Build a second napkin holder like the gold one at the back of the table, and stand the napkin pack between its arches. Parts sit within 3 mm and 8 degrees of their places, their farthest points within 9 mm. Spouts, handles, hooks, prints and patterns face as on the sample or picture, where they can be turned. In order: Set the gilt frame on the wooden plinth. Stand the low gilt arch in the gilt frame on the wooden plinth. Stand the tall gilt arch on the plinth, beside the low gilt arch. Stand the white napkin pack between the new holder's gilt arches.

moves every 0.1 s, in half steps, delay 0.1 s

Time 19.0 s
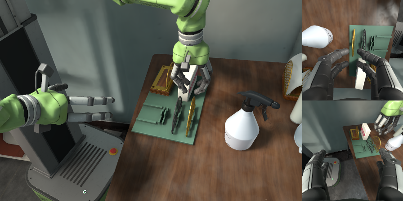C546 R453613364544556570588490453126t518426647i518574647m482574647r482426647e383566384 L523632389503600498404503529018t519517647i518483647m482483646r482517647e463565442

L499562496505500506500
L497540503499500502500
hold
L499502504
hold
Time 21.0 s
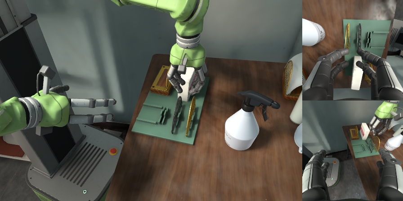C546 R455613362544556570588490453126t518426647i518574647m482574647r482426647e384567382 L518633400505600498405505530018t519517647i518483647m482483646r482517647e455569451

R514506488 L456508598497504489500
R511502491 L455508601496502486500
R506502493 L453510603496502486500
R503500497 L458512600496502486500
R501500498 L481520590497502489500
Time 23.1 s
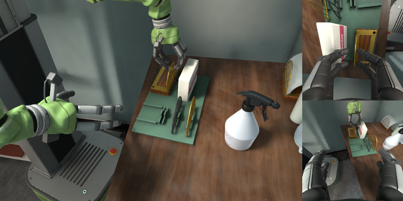C546 R458615359544556570588490453126t518426647i518574647m482574647r482426647e387568378 L511643436519598493408521533018t519517647i518483647m482483646r482517647e429579474

hold
R498498501 L498498501
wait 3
L502502499
L507502498
L507500498
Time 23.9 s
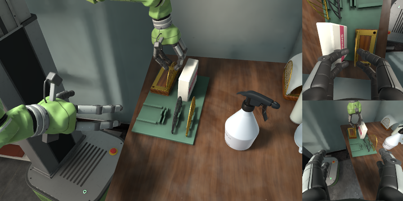C546 R458614359544556570588490453126t518426647i518574647m482574647r482426647e387568378 L511643436519598493408521533018t519517647i518483647m482483646r482517647e429579473

hold
L495496503
L490490505
L491476503e493502504
L497462497499500498500
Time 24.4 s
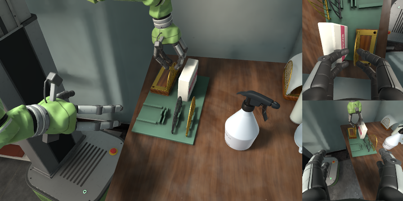C546 R458614359544556570588490453126t518426647i518574647m482574647r482426647e387568378 L511642436519598493408521533018t519517647i518483647m482483646r482517647e429579473

L504462472495500494500
L512466445492498491500
L519474424489498488500
L520478412487498488500
L521482408491498495500
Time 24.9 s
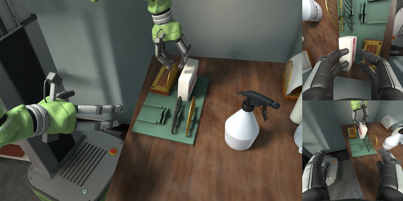C546 R458614359544556570588490453126t518426647i518574647m482574647r482426647e387568378 L514633423527595487409530531018t519517647i518483647m482483646r482517647e431578472

L522480406494498505500
L524480407502498515500
L523482411510500524500
L521488415515500527500
L519500424515498527500
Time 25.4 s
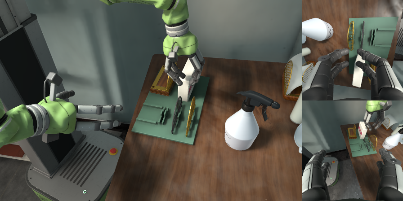C546 R458614359544556570588490453126t518426647i518574647m482574647r482426647e387568378 L521629396513599491406515530018t519517647i518483647m482483646r482517647e453570451

L514528448512498522500
L507552471510500516500
L503556490506500508500
L500542500501500502500
L499522504
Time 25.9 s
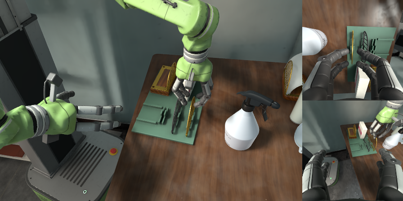C546 R458615359544556570588490453126t518426647i518574647m482574647r482426647e387568379 L522640388500600500404500529018t519517647i518483647m482483646r482517647e466563439

hold
hold
L499504502t500497500i500503500m500502500r500497500
L502510501t500494500i500505500m500504500r500494500
Li500505500
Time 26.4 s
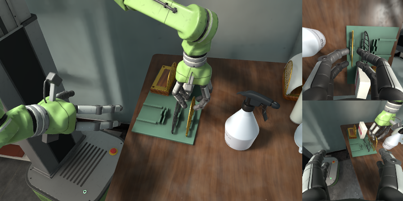C546 R458614359544556570588490453126t518426647i518574647m482574647r482426647e387568378 L523642388500600500404500529013t519515647i518486647m482484646r482515647e466564439

Lt500494500i500505500m500504500r500494500
Lt500494500i500505500m500504500r500494500
Lt500494500i500505500m500504500r500494500
Lt500495500i500505500m500504501r500494500
L498496501t500499500i500501500m500504501
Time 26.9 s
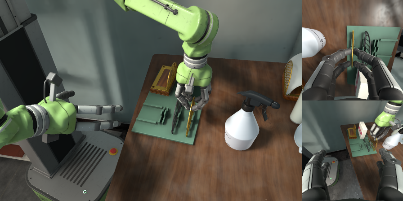C546 R458614359544556570588490453126t518426647i518574647m482574647r482426647e387568378 L523642388500600500404500529000t519506647i518491647m482490647r482506647e466564439

L498482501m500505500
L499462502498502499500t500494498i500508497m500506497r500493497
L496438505495500494500t500487494i500518492m500516492r500483491
L493418510491500489500t500481490i500527485m500524486r500474484
L485406521488500486500t500481489i500529483m500525485r500473483e456514541
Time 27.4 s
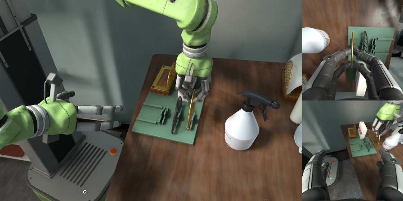C546 R458615359544556570588490453126t518426647i518574647m482574647r482426647e387568378 L523633389503600497405504530000t519504647i518493647m482493646r482504646e464563441

L480406534484500483500i500528483e447520551
L466430557484502478500t499483490i500527484e428532572
L454460578484502478500
L445484592490502484500
L442496595497502491500
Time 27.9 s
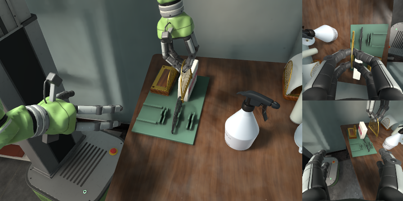C546 R458614359544556570588490453126t518426647i518574647m482574647r482426647e387568378 L513615404522596482408526529000t519503646i518494646m482494646r482503646e441572463

L444504596506504502500
L447508593513504512500
L454526584517502520500
L462548576520500525500
L478570560518500522500
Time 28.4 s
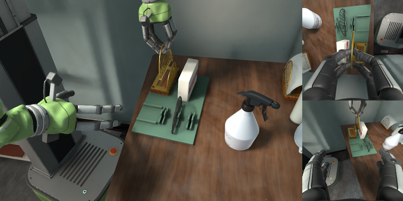C546 R458614359544556570588490453126t518426647i518574647m482574647r482426647e387568378 L500620428511599492407513533000t519503646i518494646m482494646r482503646e429572473

L492578539513500519500
L497570524509500513500
L500550515506500508500
L500526508
hold
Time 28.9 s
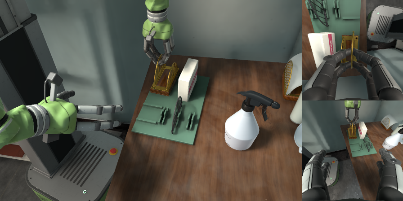C546 R458615359544556570588490453126t518426647i518574647m482574647r482426647e387568378 L499636434500600500406500534000t519503646i518494646m482494646r482503646e432574472

Lt499489494i500520489m500517491r500482490
hold
L497500503
L495500517499502498500t499488494m500516492r500482491
L492502533497502497500
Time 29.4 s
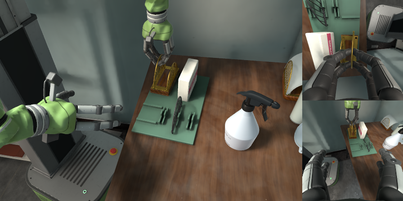C546 R458614359544556570588490453126t518426647i518574647m482574647r482426647e387568378 L499636435501600499406501534000t519503646i518494646m482494646r482503646e431575472

L492502535497502497500
L492502527497502497500
L495506515
L498512506
L502514501
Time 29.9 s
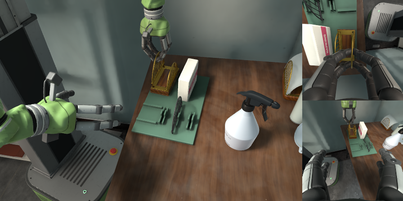C546 R458614359544556570588490453126t518426647i518574647m482574647r482426647e387568378 L498638441503600497406504535000t519503646i518494646m482494646r482503646e426576475

L498516499
L498518501
L498520501
L495524503t499487493i500522488m500518490r500481489
L493526504t499485492i500524486m500520489r500479487
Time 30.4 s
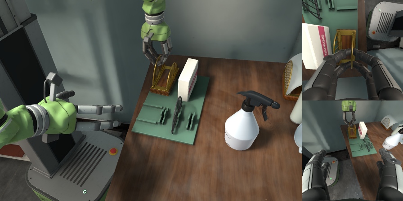C546 R458614359544556570588490453126t518426647i518574647m482574647r482426647e387568378 L498641441503600497406504535000t519503646i518494646m482494645r482503646e426577475

L493530504t499484491i500526485m500522488r500476486
L494534505t499483491i500526485m500523487r500474485
L494532505t499484491
hold
hold
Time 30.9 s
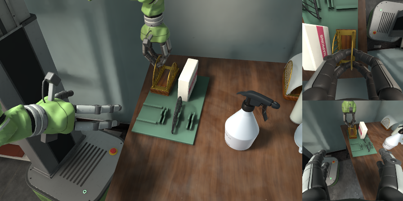C546 R457614359544556570588490453126t518426647i518574647m482574647r482426647e387568378 L498643441504600497407505535000t520501645i518494646m482495645r482503645e426577475

L495522503t499488493i500523487m500520489r500478487
L497516503t499501498i500508495m500506496r500493495
L498512501t499515501i500491500m500490501r500511500
L498508501t499519502i500485501m500484502r500518501e500506500
L499502502t499518503i500484502m500483503r500519502e500506500
L500494500t500508501i500490501m500490501r500512501e500500500
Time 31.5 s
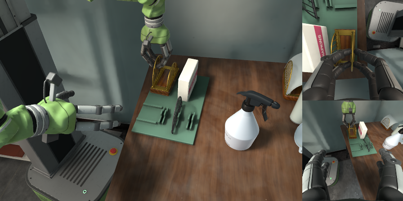C546 R458615359544556570588490453126t518426647i518574647m482574647r482426647e387568378 L498644441503600497406504535010t519514645i518488646m482487645r482511645e426578475

L498494501i500497500m500497500r500504500
L496494501t500499500
L498494501m500501500r500499500
L500488500
L502472501501498502500
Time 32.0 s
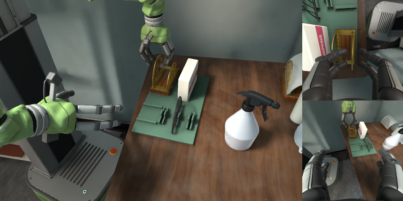C546 R458614359544556570588490453126t518426647i518574647m482574647r482426647e387568378 L498643441503600497406504535027t519521647i518479646m482479646r482522646e426577475

L502456499505498504500
L511452497
L518456495503500503500
L514474496
hold
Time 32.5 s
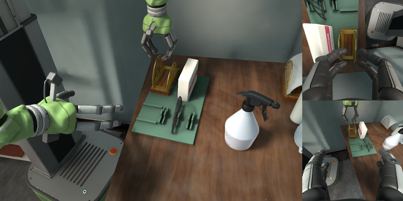C546 R458614359544556570588490453126t518426647i518574647m482574647r482426647e387568378 L501632440501600500406501534026t519521647i518479646m482479646r482521646e431574472

hold
L498498501
L500498500500502500500t500503500i500497500m500497500r500503500
L508500494501520496500t500509500i500492500m500491500r500508500
L518500489503540490500t500514500i500486500m500486500r500514500
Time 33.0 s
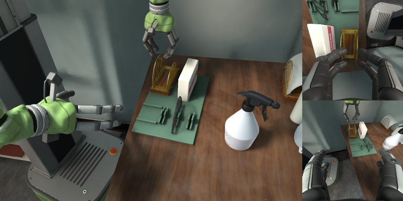C546 R458614359544556570588490453126t518426647i518574647m482574647r482426647e387568378 L501632440500600500406500535028t519522647i518478646m482479646r482522646e431574472

L526500483504556487500t500516500i500483500m500483500r500517500
L529500481507566485500t500517500i500482500m500482500r500518500
L530500482507568483500t500517500i500482500m500482500r500518500
L530500482507570483500t500517500i500482500m500482500r500518500
L531502480507570483500t500517500i500482500m500482500r500518500
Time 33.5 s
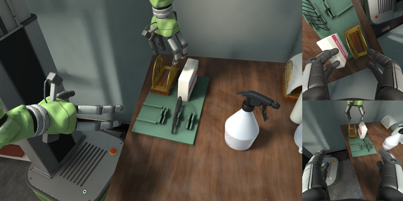C546 R458614359544556570588490453126t518426647i518574647m482574647r482426647e387568378 L508632435512599502436506576075t519546647i518455647m482455647r482545647e433577471

L531504480507570483500t500517500i500482500m500482500r500518500
L530506482505570483500t500515500i500483500m500482500r500518500
L530508482505570483500
L530506484507566483500t500507499
L527508485507560485500t500503500i500499500
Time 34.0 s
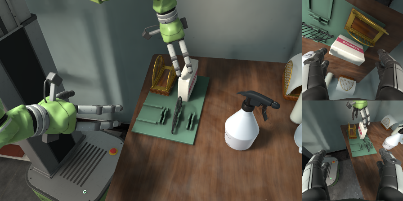C546 R458614359544556570588490453126t518426647i518574647m482574647r482426647e387568378 L519634429527596494502505600126t519572647i518427647m482426647r482574647e434581470

L522506488504550487500t500501500
L515504492503536490500
L507502496502520494500
hold
hold
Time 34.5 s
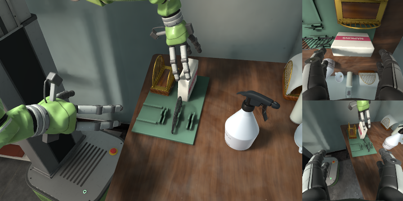C546 R458614359544556570588490453126t518426647i518574647m482574647r482426647e387568378 L523635426532594487536500593126t519574647i518426647m482425647r482575647e435582470

L498498501
hold
hold
L498524501
L498550501
L498556501
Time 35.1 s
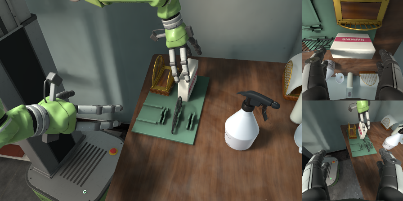C546 R458614359544556570588490453126t518426647i518574647m482574647r482426647e387568378 L523640426532594488536500593126t519574647i518426647m482425647r482575647e435583470

L498546499500500500500
L498526501
hold
hold
hold
Lt500497500i500503500m500503500r500497500
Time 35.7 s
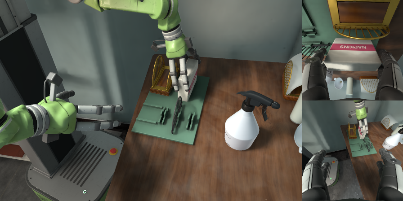C546 R458614359544556570588490453126t518426647i518574647m482574647r482426647e387568378 L523647426532594488536500593126t519574647i518426647m482426647r482574647e435583470

Lt500492500i500508500m500509500r500491500
Lt500489500i500511500m500512500r500488500
Lt500490499i500510499m500510499r500489499
Lt500501500i500502500m500501500r500498500
Lt500499501i500504501m500503501r500497501
Lt500498501i500504501m500504501r500496501
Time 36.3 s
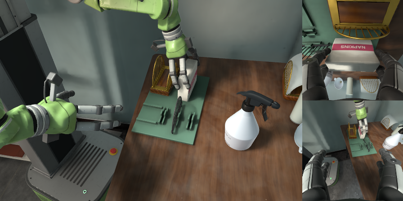C546 R458614359544556570588490453126t518426647i518574647m482574647r482426647e387568378 L523647426532594488536500593110t519563647i518438647m482438647r482562647e435583470

L499490502
L499476502t500497500i500504501m500504501r500496501
L498456499t500497500i500504501m500504501r500496501
L498438501i500504500m500504500
L495418503r500496500e502492499
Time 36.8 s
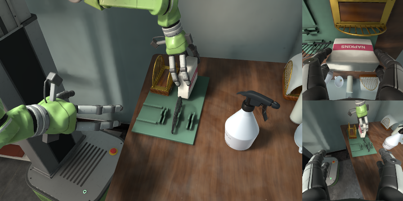C546 R458614359544556570588490453126t518426647i518574647m482574647r482426647e387568378 L523642426532594487536500593105t519561647i518440648m482441648r482560648e435583470

L489408507t500498500i500504500m500503500r500496500e502490501
L468426522t500497500i500504500m500503500r500495500e480492511
L445450536500498500500t500497500m500504500
L430476546t500497500i500505500r500495500
L428492545500498500500t500497500m500505500
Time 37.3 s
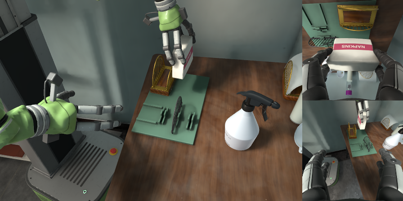C546 R458615359544556570588490453126t518426647i518574647m482574647r482426647e387568378 L515622432533594488535500594101t519559647i518442647m482442647r482558647e425580475

L444504535500498500500i500504500m500503500r500496500
L463510525i500503500r500497500
L482508511i500502500m500502500
L494504505m500502500r500498500
hold
